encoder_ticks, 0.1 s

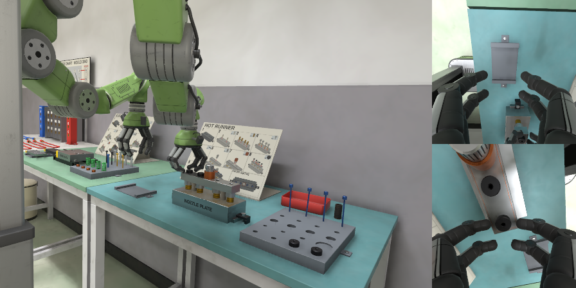R joints -38 28 19 55 135 126 9, 500 130 79, 0 0 -100, -96 28 0, 36, tips 18 -26 130, 18 26 130, -18 19 129, -18 -19 129. L joints 21 -24 72 64 123 144 -78, 433 336 128, 0 0 -100, 100 0 0, 54, tips 18 35 147, 18 -35 147, -18 -35 147, -18 35 146. Torso joints 837. Base. Camera -198 -546 299, 78 62 -12, 63 -78 6
1615,2361,2262,2673,3586,3487,2154,36,18,-26,130,18,26,130,-18,19,129,-18,-19,129,2290,1770,2863,2773,3448,3684,1159,54,18,35,147,18,-35,147,-18,-35,147,-18,35,146,837,0,0,2048

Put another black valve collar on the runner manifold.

1615,2352,2297,2680,3552,3539,2120,34,18,-24,131,18,25,130,-18,22,130,-18,-22,130,2290,1769,2863,2774,3448,3684,1159,55,18,34,147,18,-35,147,-18,-35,147,-18,34,146,837,0,0,2048
